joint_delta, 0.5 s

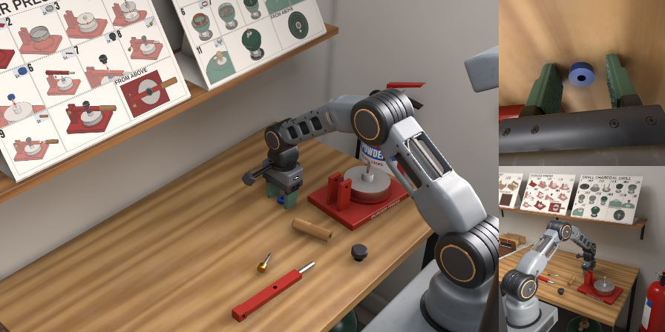R joints 8 49 80 0 52 -91, 597 -71 14, -1 0 -100, 99 -11 -1, 52. Torso joints 501. Base. Camera -263 987 1068, 55 -60 -57, -74 -68 0

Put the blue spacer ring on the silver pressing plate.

R500500500500500497462 B500500500
